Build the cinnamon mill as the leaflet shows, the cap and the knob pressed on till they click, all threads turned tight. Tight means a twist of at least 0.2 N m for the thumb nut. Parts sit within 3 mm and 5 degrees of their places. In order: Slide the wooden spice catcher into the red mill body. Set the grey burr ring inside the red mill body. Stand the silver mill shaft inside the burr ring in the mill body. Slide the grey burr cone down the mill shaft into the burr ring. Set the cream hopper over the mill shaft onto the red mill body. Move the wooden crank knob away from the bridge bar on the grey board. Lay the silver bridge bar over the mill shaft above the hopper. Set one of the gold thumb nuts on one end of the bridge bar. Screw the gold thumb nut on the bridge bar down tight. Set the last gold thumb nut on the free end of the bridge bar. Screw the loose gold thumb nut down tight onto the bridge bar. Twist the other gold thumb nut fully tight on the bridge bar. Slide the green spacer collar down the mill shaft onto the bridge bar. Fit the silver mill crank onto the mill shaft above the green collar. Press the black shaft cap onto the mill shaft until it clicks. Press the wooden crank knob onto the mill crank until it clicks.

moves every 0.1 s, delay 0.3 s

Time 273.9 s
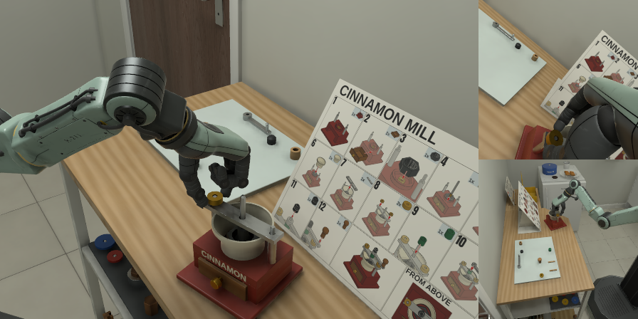C534 R488633421500600500581500558013t521534648i521580650m508554583r486550575e394613429

Rt494509500i506491499
Rt503511499i497490498
R500500500t509512499i493489497
Rt511507500
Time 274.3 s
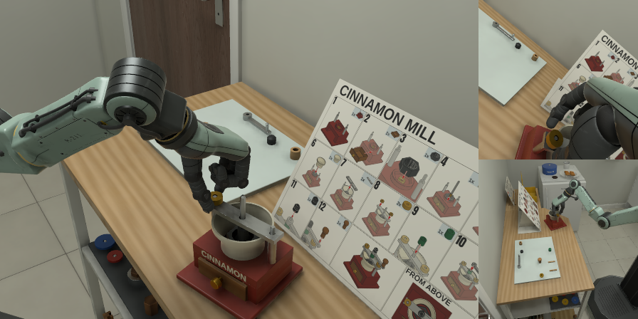C534 R488633421500600500581500558008t503538649i537576650m508554583r486550575e394613429

Ri496494498
Rt511506499i496494498
Rt511506498i494494497
Rt512507497i493494497
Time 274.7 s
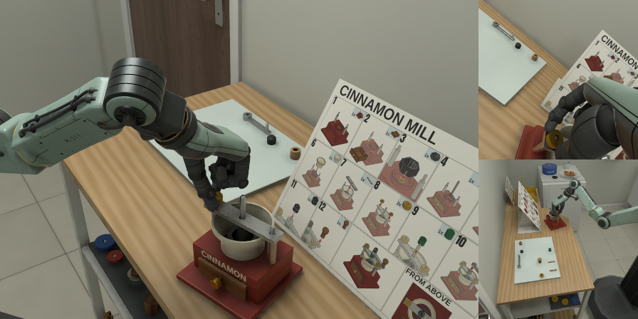C534 R488633421500600500581500558000t504544649i535569649m508554583r486550575e394613429

Rt513508497i493494497
Rt513509497i493492497
Rt512510497i494491497
Rt510511497
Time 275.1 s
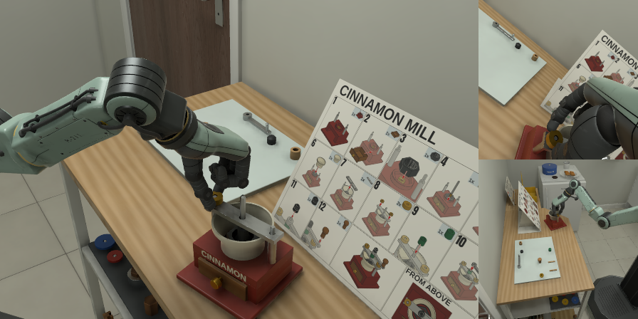C534 R488633421500600500581500558005t509540649i531573650m508554583r486550575e394613429

Rt505500500i497501500
Rt503497499i498503500
Rt503496500i499505500
Rt498497499i502503499
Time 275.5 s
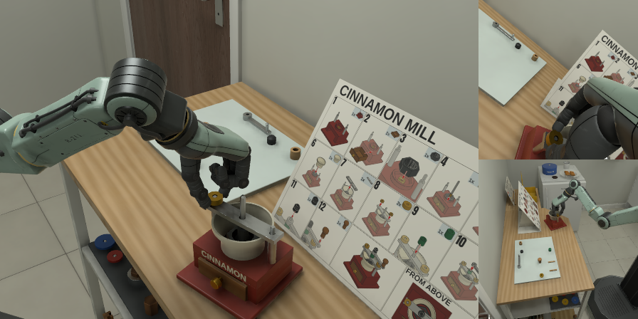C534 R488633421500600500581500558009t517537649i522576650m508554583r486550575e394613429

Rt491499500i509501500
Rt484504500i515496500
Rt483508500i515492500
Rt490510500i509491500
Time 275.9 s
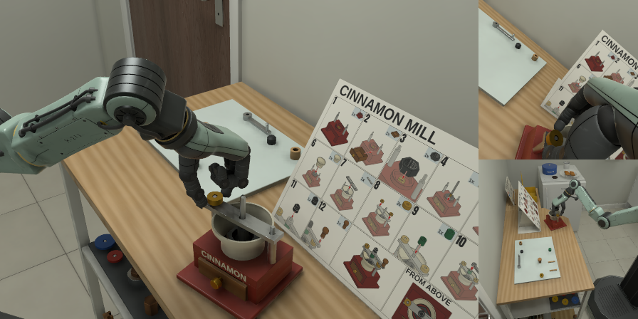C534 R488633421500600500581500558015t521533648i521581650m508554583r486550575e394613429

Rt500510500i501491499
Rt508511499i495489498
Rt509511499i493489497
Rt510506499i495494498
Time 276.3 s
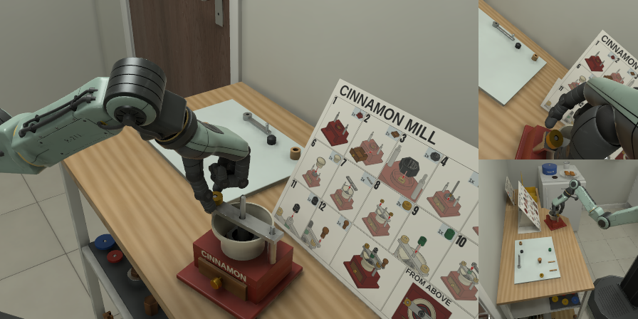C534 R488633421500600500581500558008t503538648i538575650m508554583r486550575e394613429

R500500501i495494497
Rt512506499i495495497
Rt512506498i494495497
Rt513507497i493494497
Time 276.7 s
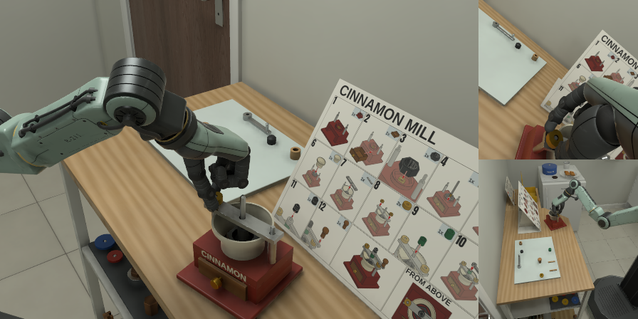C534 R487633421500600500581500558000t504544648i535569650m508554583r486550575e394613429

Rt514508497i493493497
Rt514509497i494492497
Rt513511497i495491497
Rt512512497
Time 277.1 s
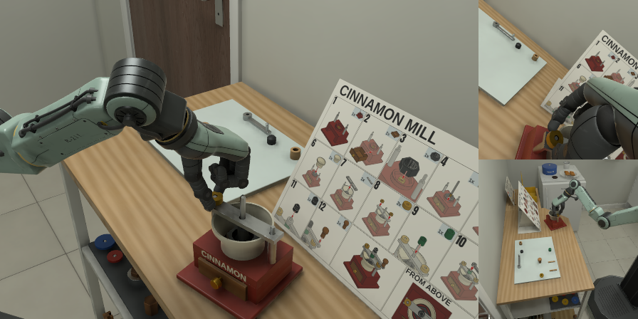C534 R488633421500600500581500559005t509540648i530574650m508554583r486550575e394613429

Rt509509498i499493498
Rt508501499i499500499
Rt507496500i498506500
Rt505496500
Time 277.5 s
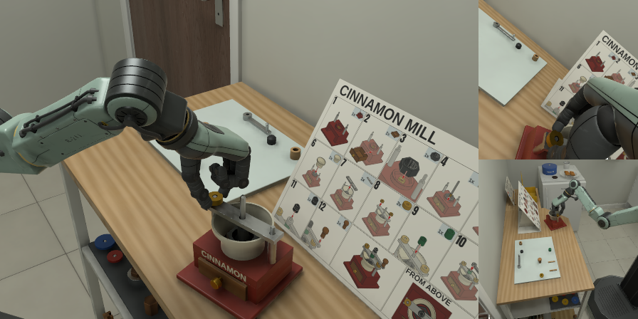C534 R488633421500600500581500559009t514537648i522576650m508554583r486550575e394613429

hold
Rt499498500i500501500
Ri501500500
Rt500501500i499500500
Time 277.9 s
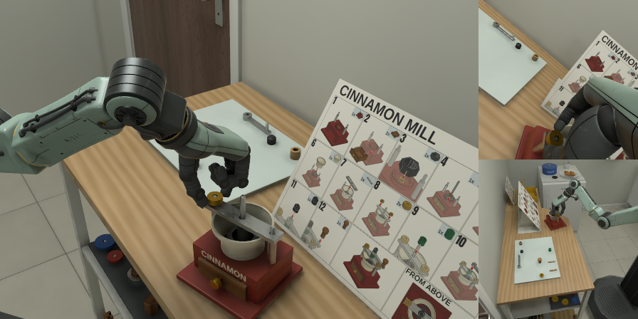C534 R488633421500600500581500558015t521534648i520581650m508554583r486550575e394613429

Rt500500501i499500500m500500502r500499501
Rt499499501m500498505r500498505
hold
Rt499495500i499503500m499499504
Ri500503500
hold
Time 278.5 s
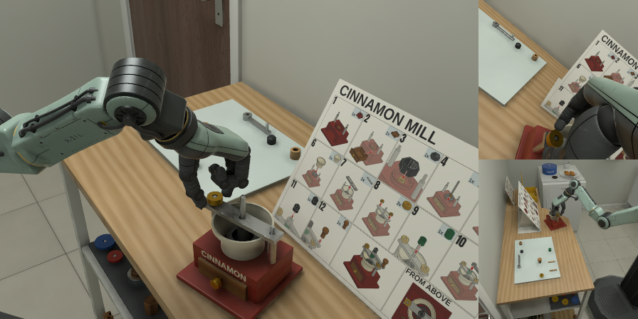C534 R488633421500600500581500558017t520532649i520582650m508553586r486549577e394613429

Rt500499500i500501500
R500496500
R500489500
R499479502
